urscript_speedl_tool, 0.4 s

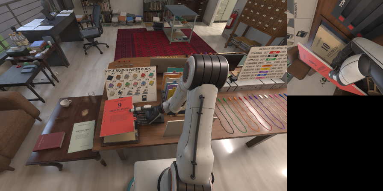R -79 677 474, -99 -12 -6, -12 99 8, 1, tips 21 54 176, 29 77 178, 5 74 177, -18 71 172, -39 74 155. Base. Camera 802, 0 73 68, 100 0 0

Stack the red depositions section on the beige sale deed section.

speedl(in_tool([-0.003, 0.006, -0.005, 0.03, 0.02, -0.05]), a=5)
rq_move(255)
set_thumb([0.000, 0.000, 0.000])
set_index([0.000, 0.000, 0.000])
set_middle([0.000, 0.000, 0.000])
set_ring([0.000, 0.000, 0.000])
set_little([0.000, 0.000, 0.000])
set_base([0.000, 0.000, 0.000])
